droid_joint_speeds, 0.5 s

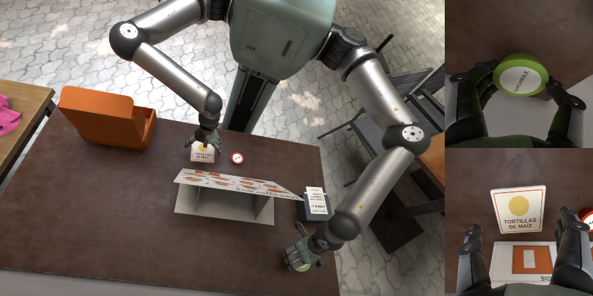R joints 89 25 -111 117 -71 -11 70, 400 -90 66, 0 -1 -100, -35 94 -1, 126, tips 0 -76 145, 23 74 147, 0 74 147, -23 74 147. L joints 93 41 -123 67 -55 1 66, 667 419 62, 21 13 -97, -59 81 -1, 82, tips 0 53 145, 23 -42 146, 0 -46 146, -23 -42 147. Torso joints 758. Base. Camera 825 26 883, -49 -4 -87, -37 92 16

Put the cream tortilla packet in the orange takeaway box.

[-0.17, -0.04, -0.08, -0.14, 0.11, -0.15, -0.11, 0.00, 0.000, 0.000, 0.000, 0.000, 0.000, 0.000, 0.000, 0.000, 0.000, 0.000, 0.000, 0.000, 0.00, 0.00, 0.00, 0.00, 0.00, 0.00, 0.00, 0.47, 0.000, 0.000, 0.000, 0.000, 0.000, 0.000, 0.000, 0.000, 0.000, 0.000, 0.000, 0.000, 0.000, 0.000, 0.000, 0.000]
